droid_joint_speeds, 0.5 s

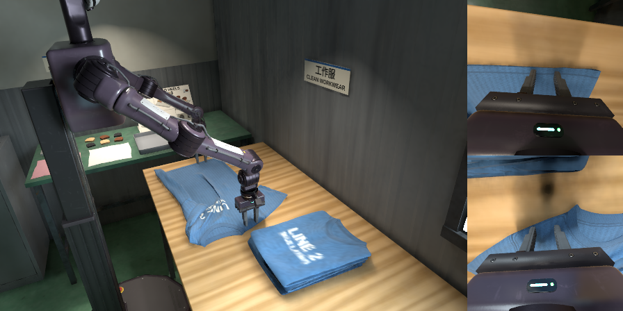R joints 49 23 -78 38 -55 -17 3, 520 -255 18, 0 0 -100, -100 -4 0, 36. L joints 49 32 -80 35 -54 -8 -1, 504 367 19, 0 0 -100, 100 3 0, 36. Torso joints 945. Base. Camera 98 -1240 842, 31 84 -44, 92 -38 -6

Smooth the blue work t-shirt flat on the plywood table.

[0.00, 0.00, 0.00, 0.00, -0.01, 0.00, 0.00, 0.70, 0.00, 0.00, 0.00, 0.00, 0.00, 0.00, 0.00, 0.67, 0.000, 0.000, 0.000, 0.000]
